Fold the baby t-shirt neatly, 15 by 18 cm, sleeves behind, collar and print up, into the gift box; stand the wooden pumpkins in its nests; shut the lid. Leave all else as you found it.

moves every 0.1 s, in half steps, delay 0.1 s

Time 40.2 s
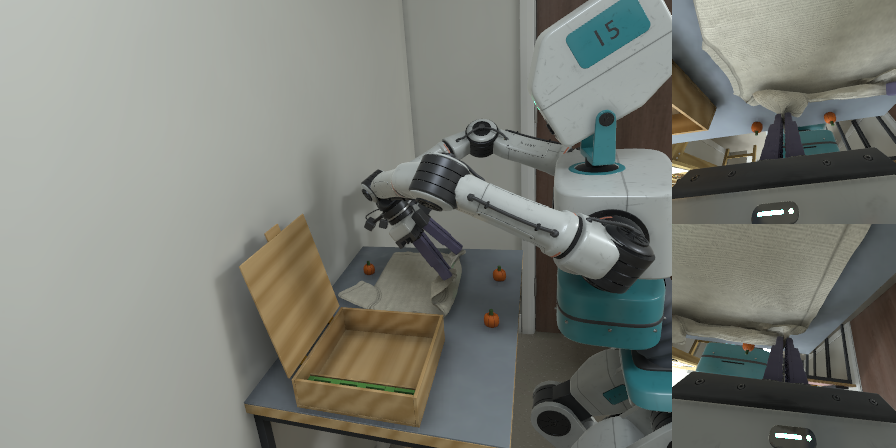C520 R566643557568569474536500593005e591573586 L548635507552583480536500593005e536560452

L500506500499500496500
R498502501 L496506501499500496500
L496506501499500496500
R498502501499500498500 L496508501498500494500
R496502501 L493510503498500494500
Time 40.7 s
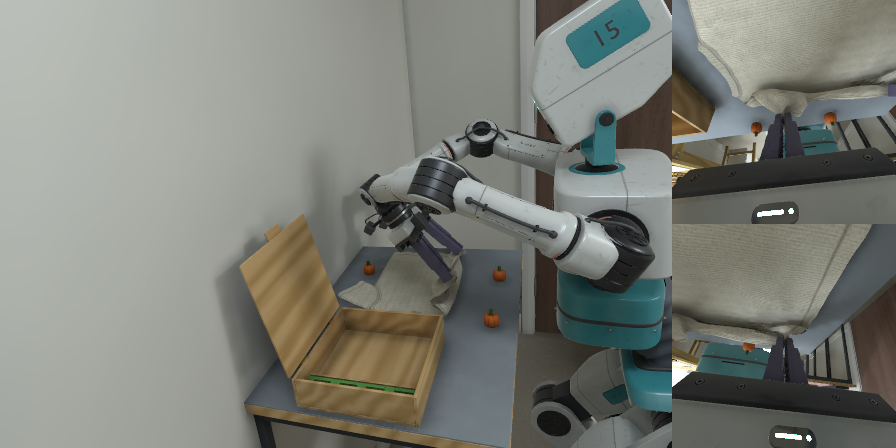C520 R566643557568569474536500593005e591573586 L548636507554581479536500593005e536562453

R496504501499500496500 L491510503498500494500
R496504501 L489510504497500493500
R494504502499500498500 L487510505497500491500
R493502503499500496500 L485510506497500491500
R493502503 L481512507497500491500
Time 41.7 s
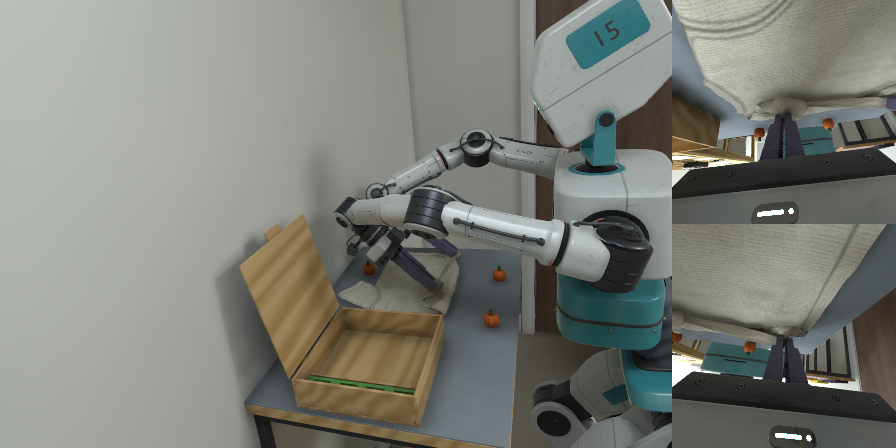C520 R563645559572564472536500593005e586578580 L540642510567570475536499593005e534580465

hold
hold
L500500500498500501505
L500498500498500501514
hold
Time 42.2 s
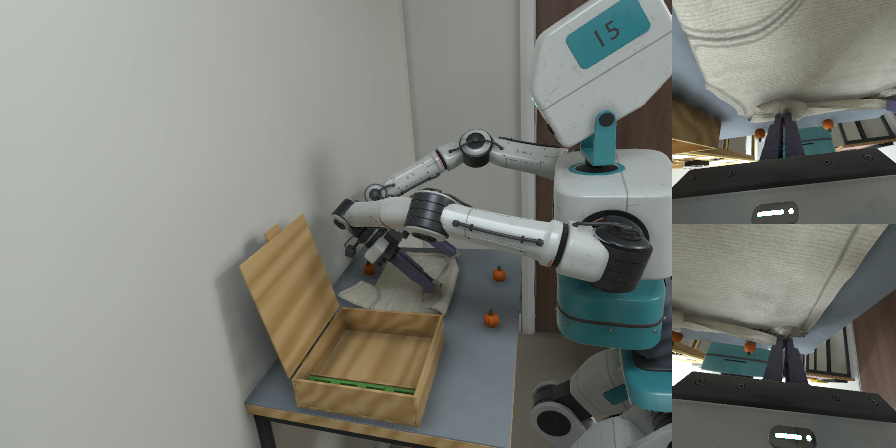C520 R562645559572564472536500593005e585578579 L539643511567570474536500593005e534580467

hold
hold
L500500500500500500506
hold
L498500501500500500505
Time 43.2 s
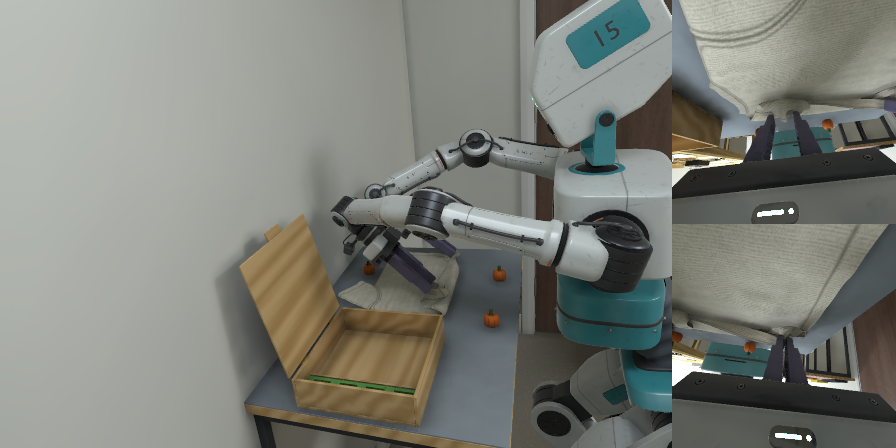C520 R562645559572564472536500593005e585578579 L538641511565571474536500593034e534580467

L485488506503500507504
L483486506503500509500
L481484507504500511500
L481482507505500513500
L479480508506500515500
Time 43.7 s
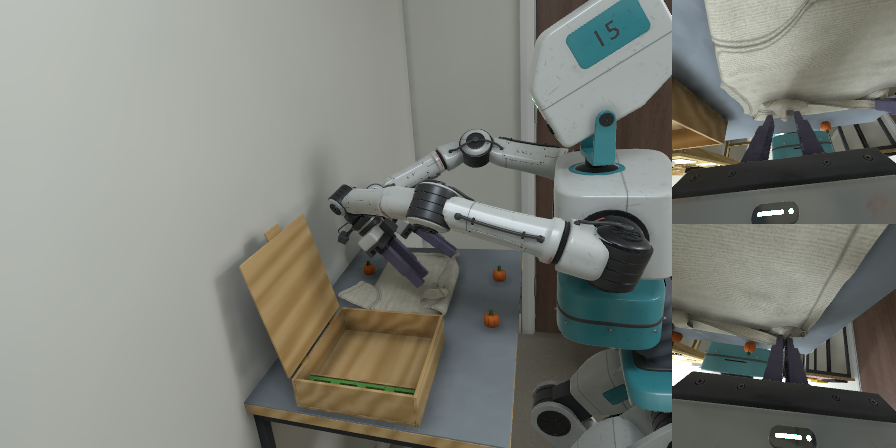C520 R562645559572564472536500593005e585578579 L533638513560577477536501593038e536576468

L478480508506500517500
L476478509507500519503
L476478509507500519500
L476478509509500518500
L476480509509500518500
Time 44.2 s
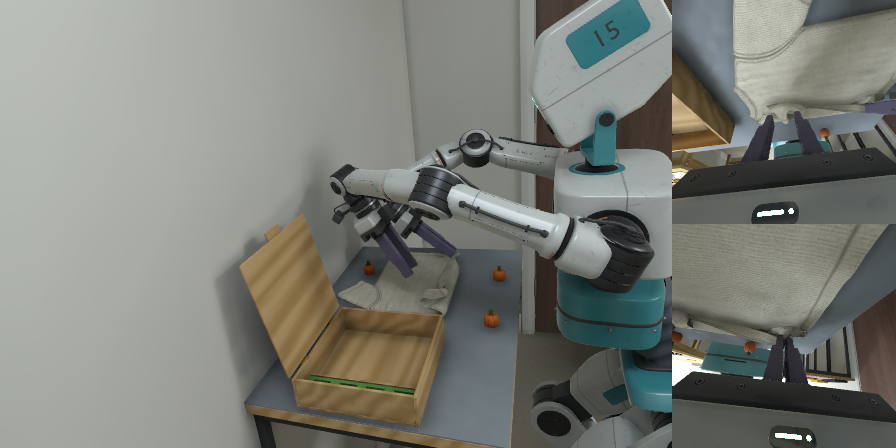C520 R562645559572564472536500593005e585578579 L527632515546587481536501593038e537569465

L476482509508500521500
L476484511507500519500
L476486511506500517500
L476490509506500517500e512474493
L479492508506500517500
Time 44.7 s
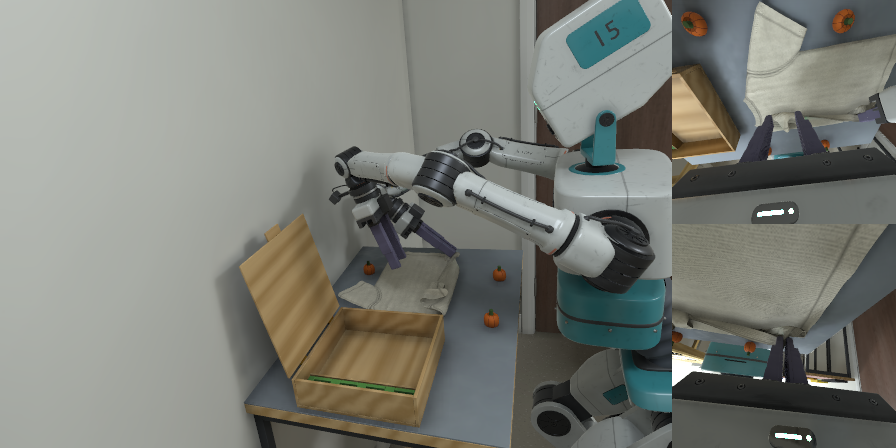C520 R562645559572564472536500593005e585578579 L520627518530595488536500593041e539562462

L479492508506500515500
L478492508506500515500
L478494508506500515500
L481494507506500515500e499492485
L479496508506500515500e496496484
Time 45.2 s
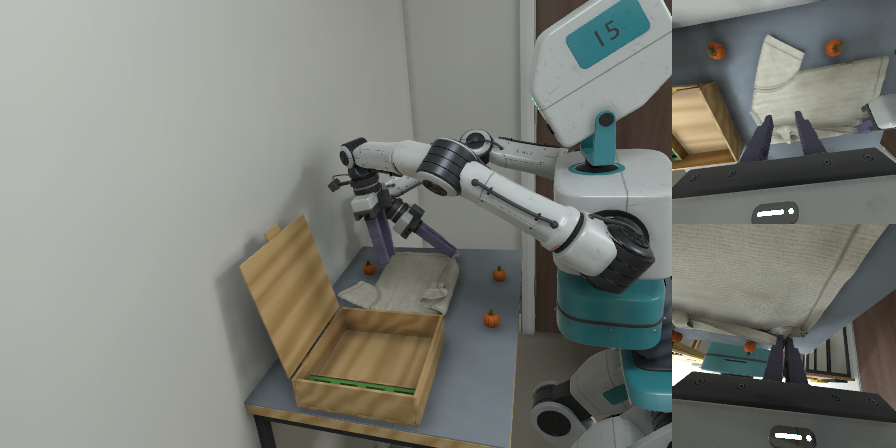C520 R562645559572564472536500593005e585578579 L514625520515599494536500593041e542556460

L481498507507500512500e497496486
L489498504
L496500501501500502500
hold
hold
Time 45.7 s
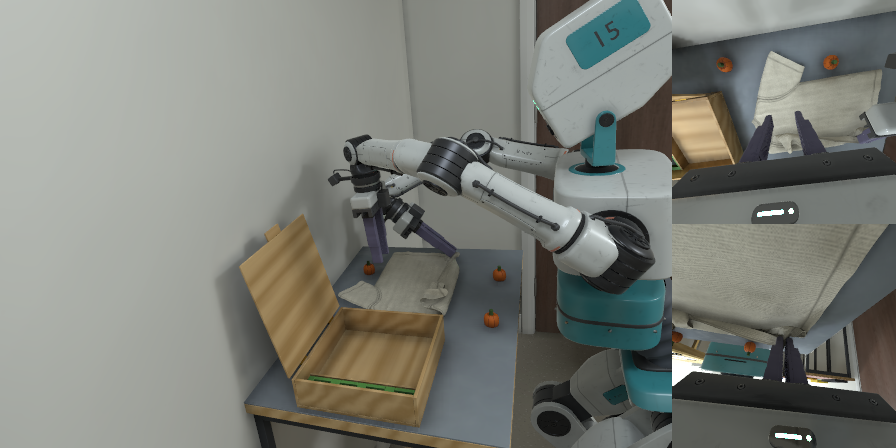C520 R562645559572564472536500593005e585578579 L511624522507600497536500593041e541555457

R500500500500500500505 L506500498
R500500500500500500514 L511500496501500502500
L513500495
R500500500500500500520 L514500493501500502497
R498500501 L515502494
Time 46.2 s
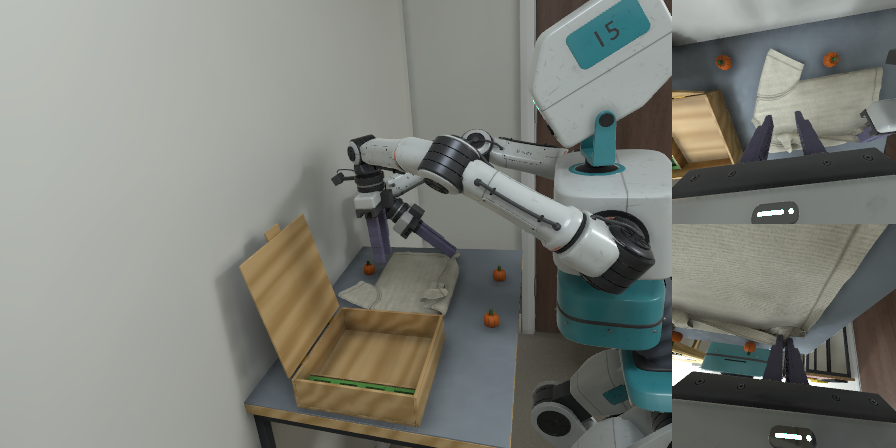C520 R562644559572564472536500593015e585578579 L512624521506600498536500593041e542554455

R498498501500500500504 L517502494
R498496501501498502500 L519502493500500500497
R496492501501500504503 L521502492500500500496
R494486502502500506500 L522502492
R493484503503500507503 L524502491501500502497
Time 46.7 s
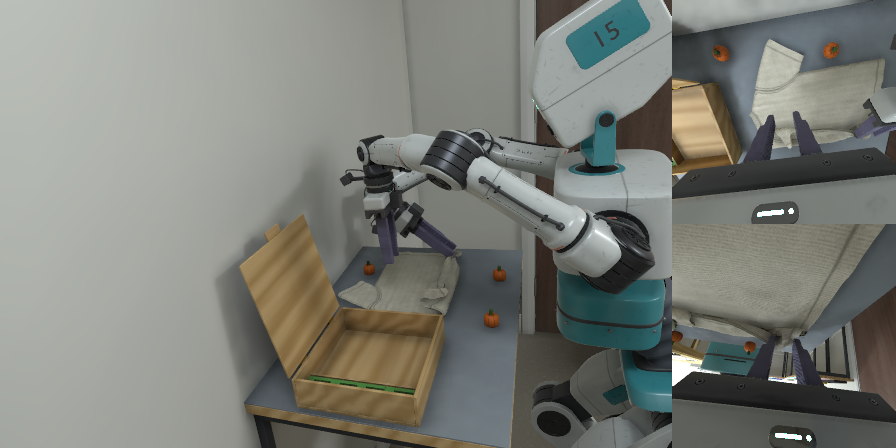C520 R562644559571565473536500593032e586577579 L517625519505600498536500593034e542551451

R493482503503500509500 L528502490
R493480503504500511500 L534504487501500502497
R494484502504500511500e516480515 L537506486
R496486501504500511500e518482519 L539506483500500500497
R500490500505500513500e523472517 L539506485501500502500
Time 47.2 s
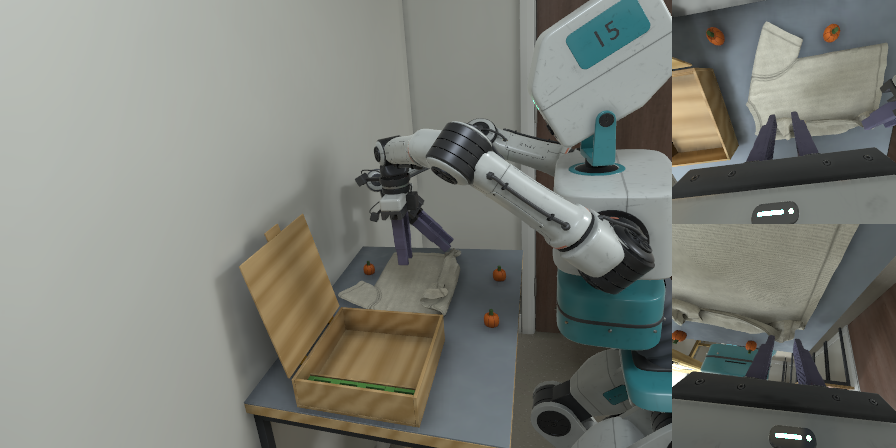C520 R560639560565572475536500593035e589571581 L526626516503600499536500593028e544547446

R506492498506500517500e529464519 L541506485501500502497
R511492496507500519500 L542506482
R515492494508500521500 L543508484500500500497
R520494490508500522500e552460530 L543508484
R524494489509500524500e556470537 L543508484501500502500
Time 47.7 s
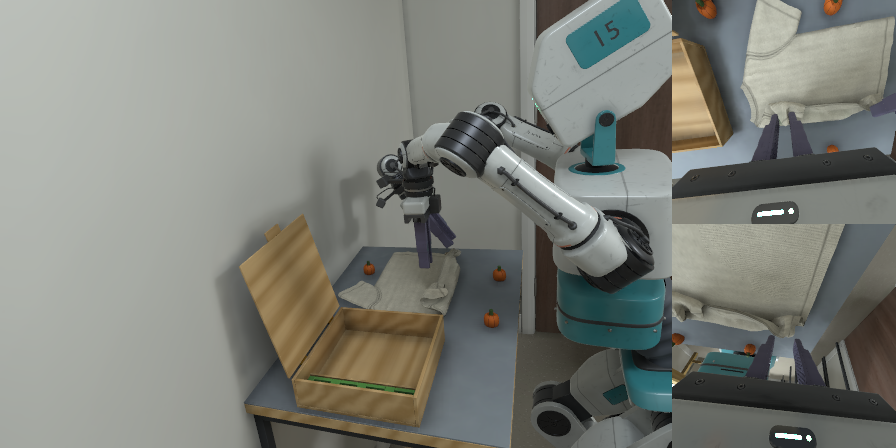C520 R562636559552583480535500593035e598561587 L537628511501600499536500593019e547543440

R524494489509500524500e557478539 L539508485
R526494488509500524500e554484535 L537510484500500500496
R526496488508500522500 L533510486
R524498489508500521500 L530510489500500500500
R522498490507502519500 L526510490
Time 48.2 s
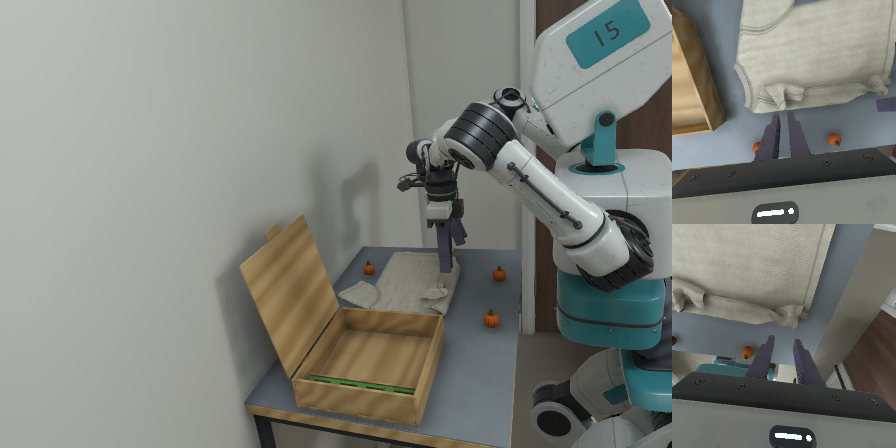C520 R569635556531594489535500594035e614554596 L548631507500600500536500593015e550540436

R518498491506502517500 L522510492
R514500493506500515500 L517512494
R514502493505498513500 L515512494500500500500
R513506495504500511500 L515514494
R513508495504500511500 L515514494
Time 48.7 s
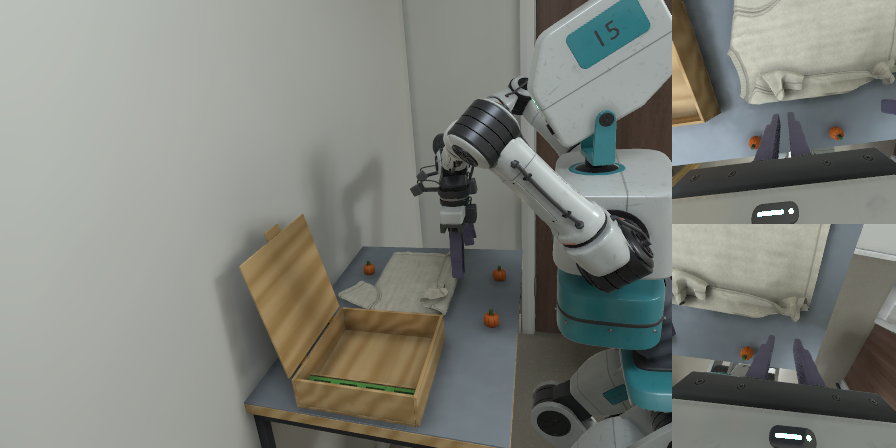C520 R574635553515599495536499593035e624550598 L554634505500600500536500593015e551538435

R511512494504500511500 L513516495e506496504
R509512495503500509500 L511518496e506496504
R509514495503500509500 L509518497e502498506
R509518497503500509500 L507518497
R509518497503500507500 L507520497
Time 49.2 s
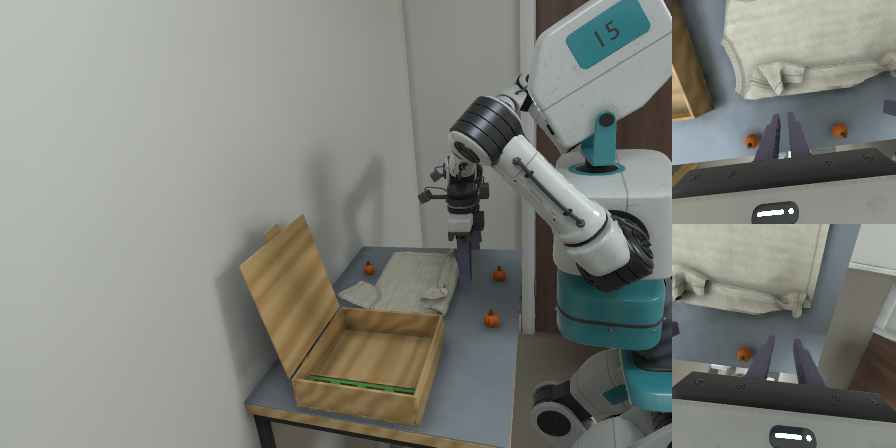C520 R577638552504600499536499593035e628548599 L557638504500600500536500593015e552538437

R507518495502500506500 L504520499
L502512499
hold
R500500500
hold
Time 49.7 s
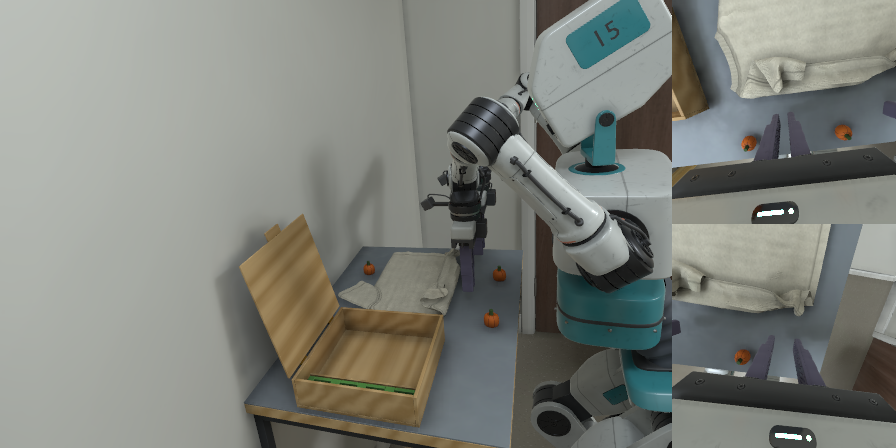C520 R578642551500600501536499593035e629548599 L559642503500600500536500593015e552538438

R498502501500500500494 L498500501
R495510504 L494506502
R490516508498500501490 L490514502500500500497
R486518509 L489518504
R486518509500500500496 L489516506
R486516509 L489512504
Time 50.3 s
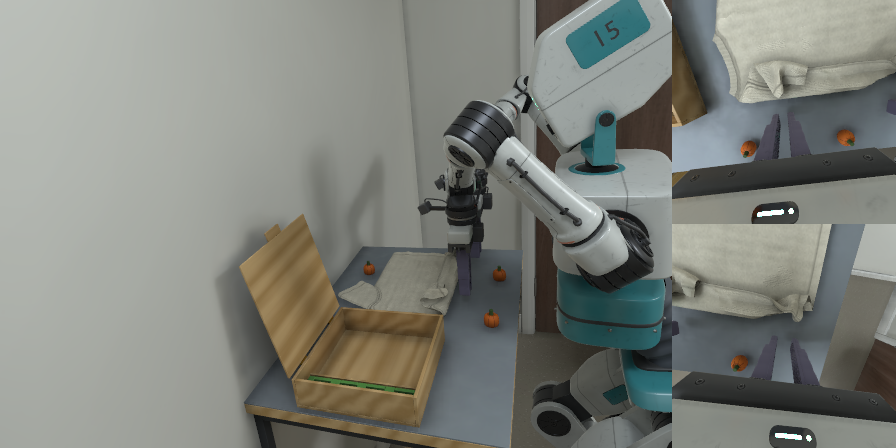C520 R576645553500600500536500593021e628549600 L556645504500600500536500593015e551540439

R488512507 L489510504
R488508507 L487508505
R488506507 L487506505
R488504507 L487502505
R487500505 L485500506
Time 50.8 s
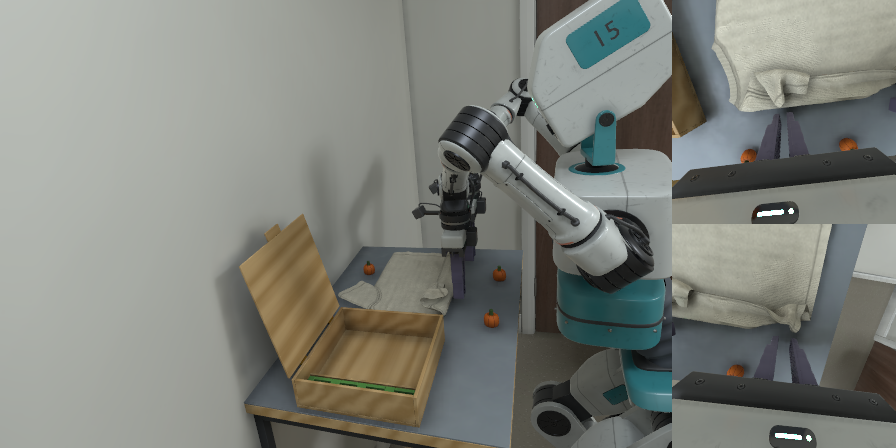C520 R572648555500600500536500593021e625551600 L553647505500600500536500593012e549541441

R489498504 L485498506
R489500504 L485498506
R489500504 L486498507
R489500504 L484500508
R489500506 L483498506
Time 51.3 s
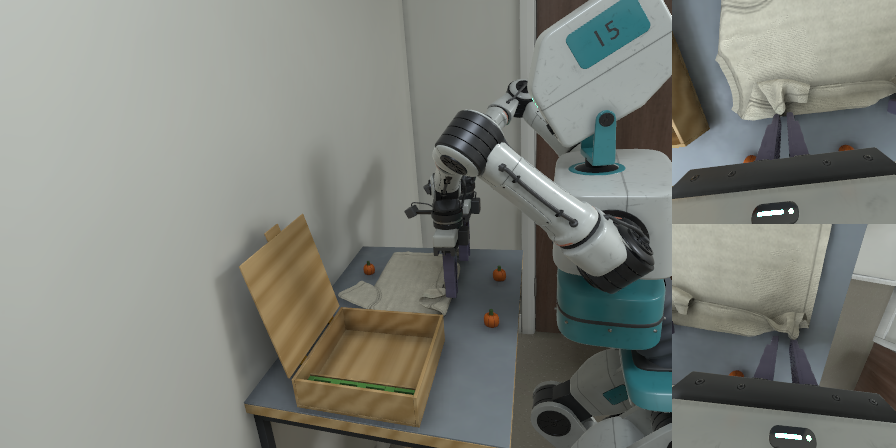C520 R569648556500600500536500593021e623552600 L549647507500600500536500593012e547543441

R489500506 L483498506
R489498504 L483498506
R487498505 L483500506
R489500506 L483500506
R489500506499500498500 L484500508501500497500
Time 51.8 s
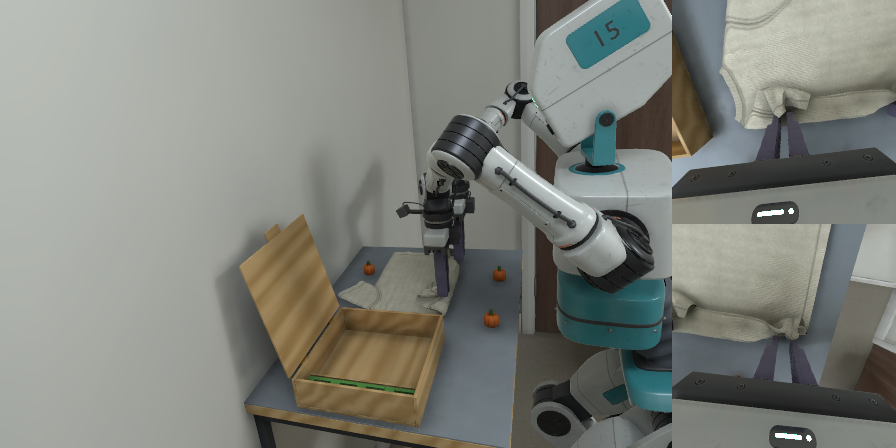C520 R566648557500600500536500593021e622553600 L544646509500600500536500593012e546545442

R487500505499500498497 L485500506
R487500505499500498509 L483498506499500498500
R489498506499500496500 L483498506497500497500
R489498506499500496500 L484500508499500496500
R489500504499500496500 L483500506499500496500
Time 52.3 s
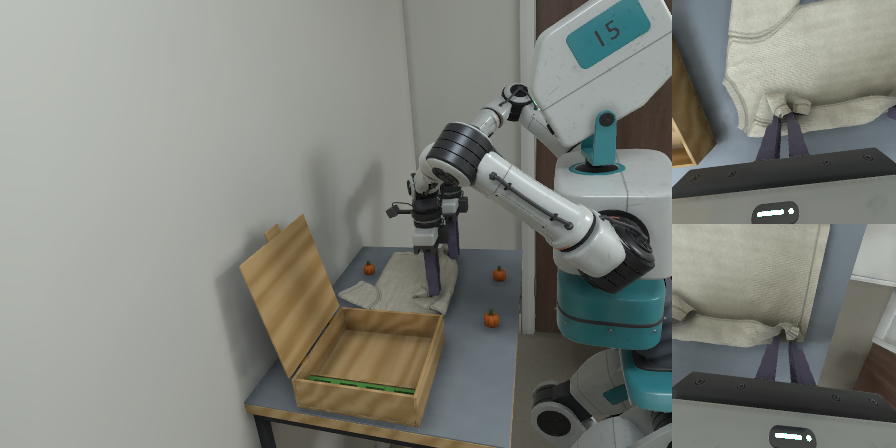C520 R563647559503600499536500593020e619554599 L540646511503600499536500593012e544547443

R489500504499500496500 L483498506499500496500
R489500506499500496500 L483500506499500496500
R489500506499500496500 L483502506499500496500
R489500504499500496500 L483500506499500496500
R489500504499500496500 L483500506499500496500
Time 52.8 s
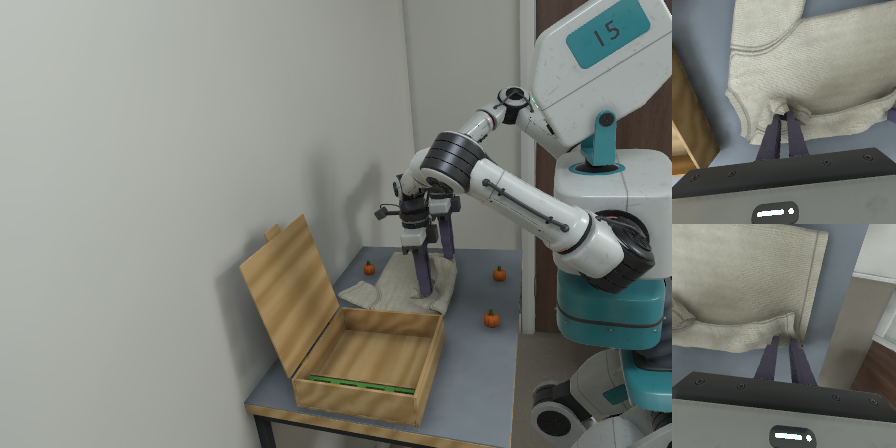C520 R560647560507600497536500593020e616556599 L535646513507600497536500593012e541551445

R488502507499500496500 L483502506
R489502506 L483504506499500496500
R489502506499500496500 L483504506
R489502506 L483502506499500498500
R489502506499500496500 L483504506499500496500
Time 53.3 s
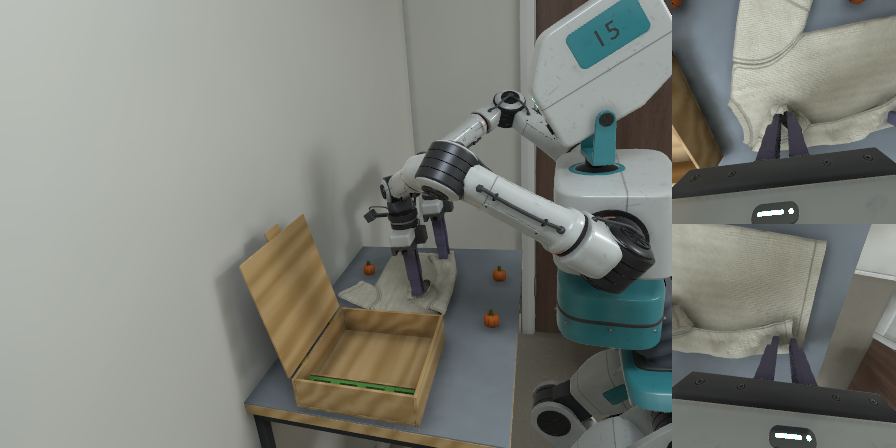C520 R556648562510599496536500593020e613558598 L530647514510599496536500593012e539554447

R489502506 L482504504499500496500
R489502506499500498500 L482504504
R489500506499500496500 L485502506499500498500
R489500506 L483502506499500496500
R490502508499500496500 L483502506499500496500
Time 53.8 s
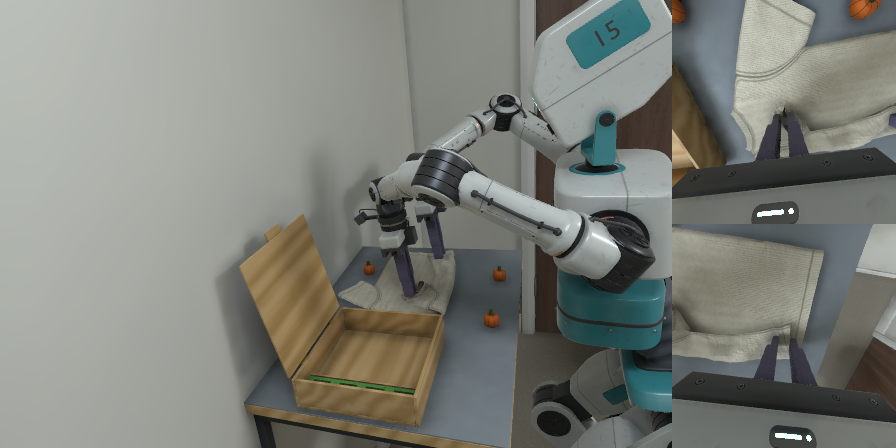C520 R553648564513599495536500593020e610560597 L526648516513599495536500593012e537558450

R490502508499500496500 L484502504499500496500
R488500507 L485502506
R488500507499500498500 L487502505499500498500
R489500506 L487500505
R489498506 L486498503
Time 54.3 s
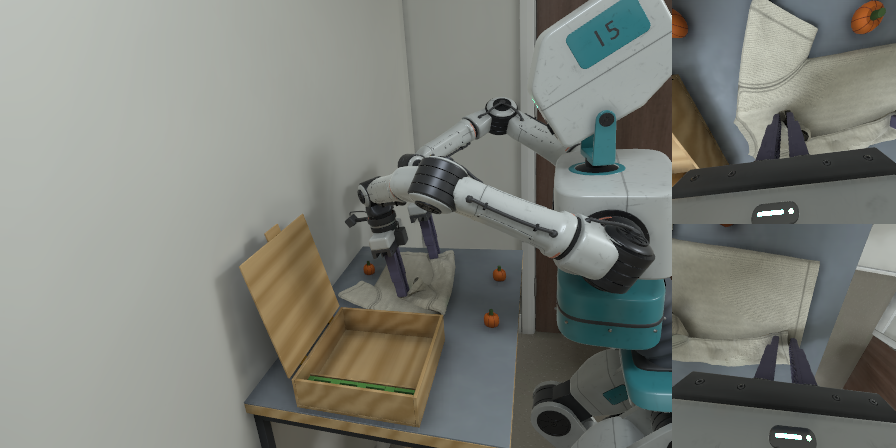C520 R550648566516599494536500593020e607562596 L521648517516599494536500593012e536562453

R489494504 L488494502500500500503
R489488504501500502500 L489490504501500502500
R491484503501500504503 L489484504501500504505
R491478503502500506500 L489478504502500506500
R493474503502500506505 L491476503502500506503
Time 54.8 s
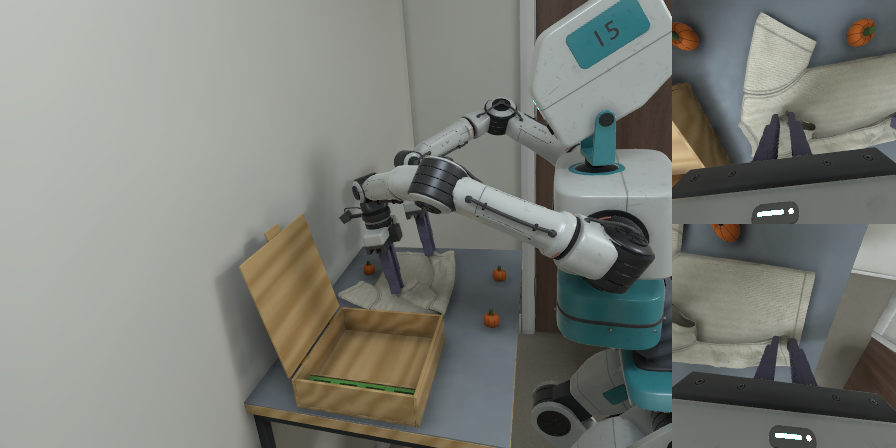C520 R548645567514599494536500593020e607561596 L518645518515599495536500593017e536562454

R493472503502500506500 L491472503502500506500
R493474503502500506500 L493472503502500506500e513478500
R494482502 L496482501501500504500e509484501
hold
hold
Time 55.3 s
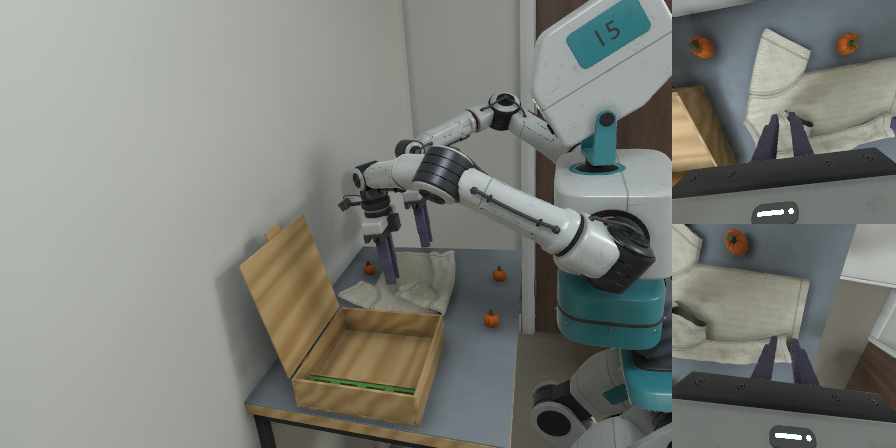C520 R546639568510599496536500593025e609559595 L516639519510599497536500593020e538558453

hold
R489500504501500504503 L489498506502500506504
R476500511505500507504 L478498510505500513508
R474502512505500507500 L474498512504500516500
R476502511502500506506 L476498511505500513508e499500498
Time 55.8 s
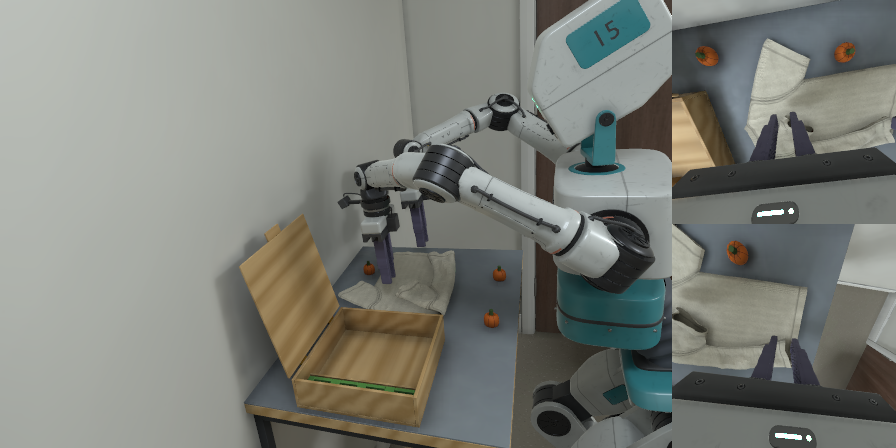C520 R542639569507600498536500593029e608559595 L513639520504600498536500593028e539557453

R476502511502500506500 L474498512504500511500e499502496
R476500509502500506500 L474498510504500511503e501498497
R476500511502500506500 L476500511504500511500
R478502510502500506503 L476500511504500511503
R478502508 L476500511504500511500
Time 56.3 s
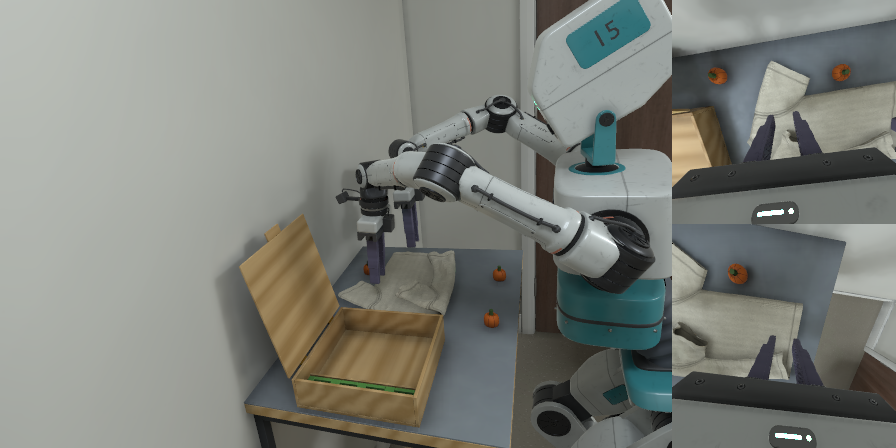C520 R536640572502600500536500593034e606560594 L506639523493600502536500593037e539557453

R479502508501500504500 L476498511504500511500
R481504507502500506500 L478500510503500509500
R484502508 L478500508503500509500e495506498
R482504509501500504500 L476502509503500509500
R481506507501500504500 L474504512503500509504
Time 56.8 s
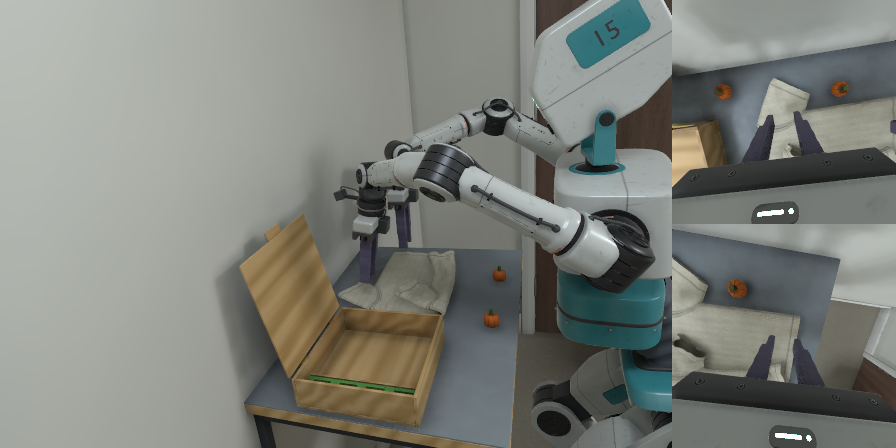C520 R531640574498600501536500593034e604561593 L500639526483598506536500593037e539557454

R483508506501500504500 L474508512503500509500
R483510506501500504503 L474512512505500509500
R483510506501500504500 L474514512503500509500e492516501
R483512506501500504500 L474514512503500507500e489522500
R485512506 L476514509503500507500e490520502
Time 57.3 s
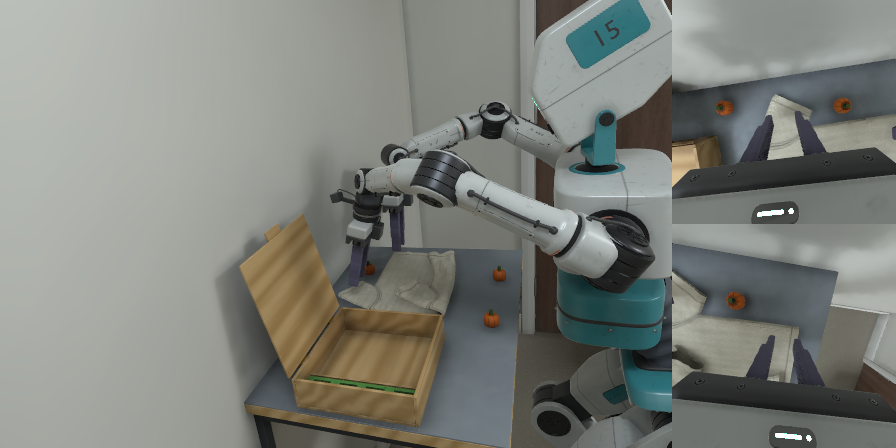C520 R526643576495600502536500593034e602563592 L493641530475596509536500593041e538560455

R487514505501500502500 L479514508503500507500e495512504
R491514503501500502500 L484516508e498510505
R494512502 L487514505501500502500
R496510501 L491512503501500502500
R498510501 L494512502
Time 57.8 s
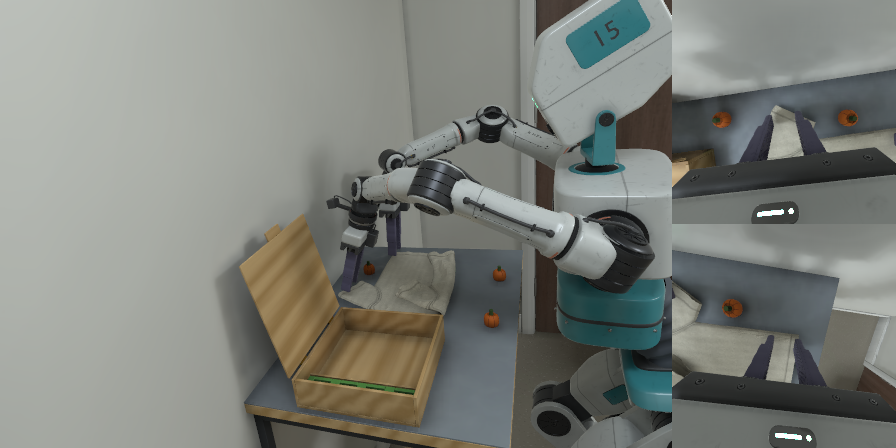C520 R523647577494600503536500593037e600565591 L488645531471595511536500593041e536564457

R498510501 L496512501
R500510500 L496510501
L498506501
hold
hold
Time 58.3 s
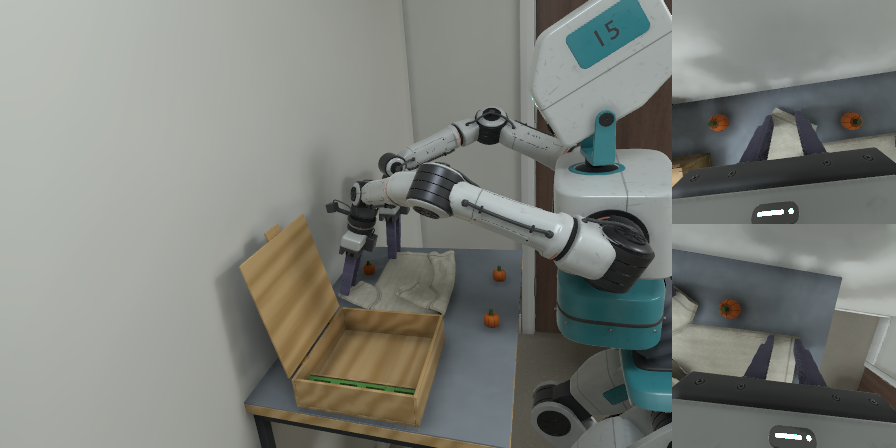C520 R523649577494600503536500593037e599566592 L487648532471595511536500593041e535565457

hold
R500502500 L500502500
R497508499 L500506500
R497512499 L500508500
R499512498 L500506500
R499510498 L503504501
R500508500500500500497 L500504500
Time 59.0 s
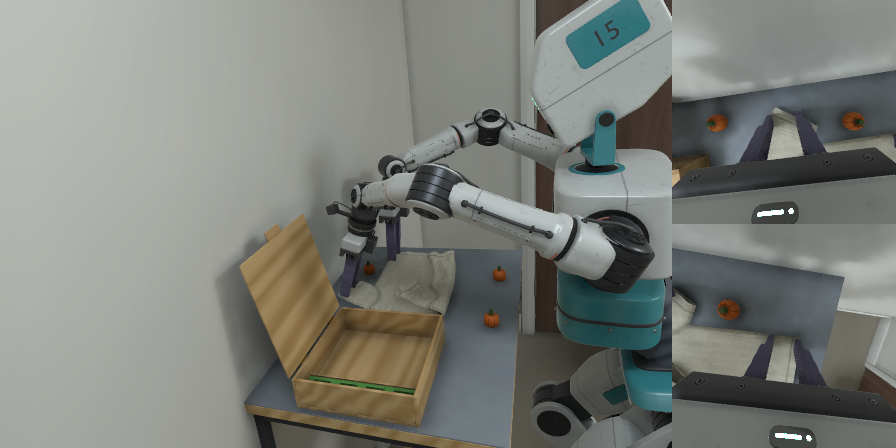C520 R523651577494600503536500593037e599567592 L487649532471595511536500593041e535566457

R500506500500500500509
L498502501
L498504501
R500506500
L500504500
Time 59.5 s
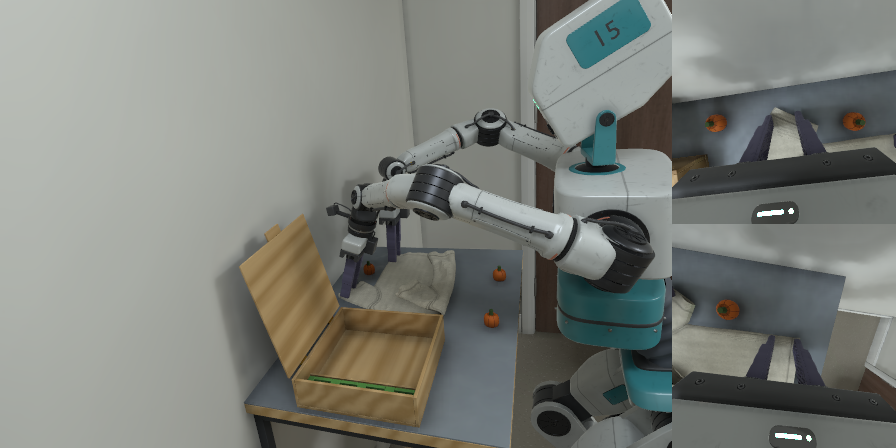C520 R523651577494600503536500593036e598568592 L487650532471595511536500593041e535566458

R500508500
hold
hold
L498504501
hold
hold
L498506501
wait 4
R500508500500500500496 L498506501500500500495
hold
R500506500500500500496 L500508500
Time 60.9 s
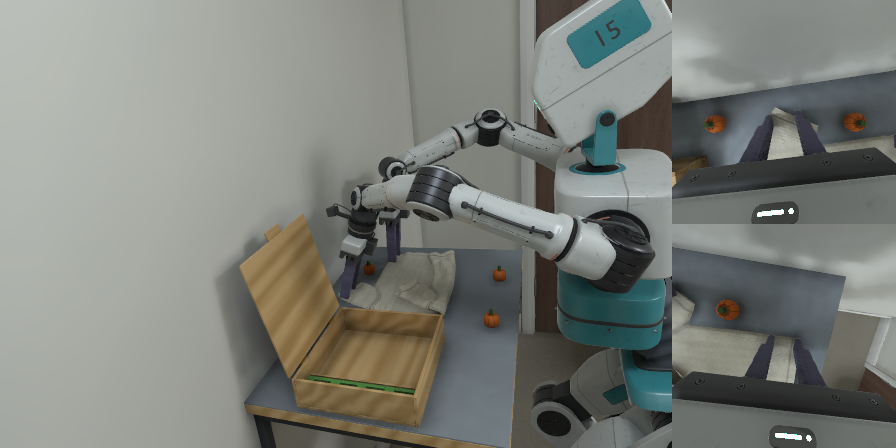C520 R522651577493600503536499593036e598568591 L487650532471595511536500593041e535567458

R500508500
hold
L500506500
R500508500498500501495 L500508500499500498494
hold
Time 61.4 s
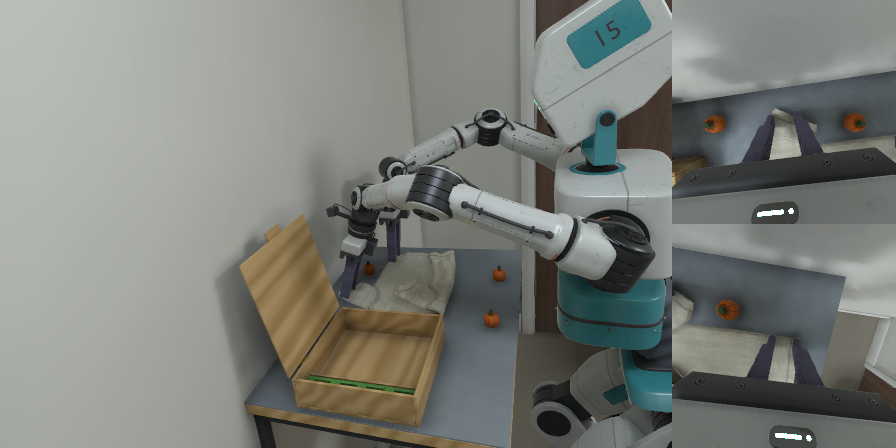C520 R522651577493600503536499593032e598568591 L487650532471595511536500593036e535567458

hold
hold
R500508500499500498495 L500508500498500501495
hold
hold
